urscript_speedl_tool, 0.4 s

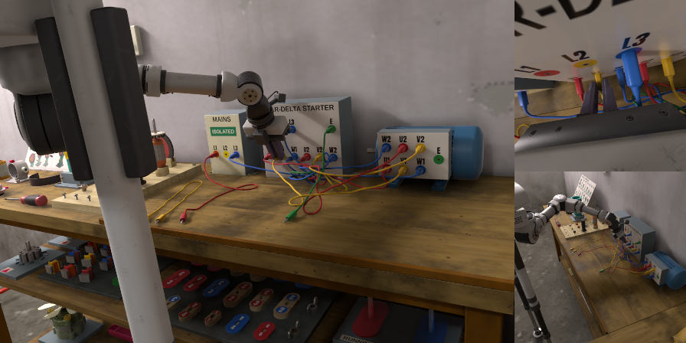R 28 267 1138, 25 87 43, 86 1 -52, 10. Base. Camera 343, -3 26 96, 99 11 0

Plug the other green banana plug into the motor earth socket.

speedl(in_tool([0.000, 0.001, -0.018, 0.03, 0.01, -0.03]), a=5)
rq_move(200)
set_base([0.000, 0.000, 0.000])
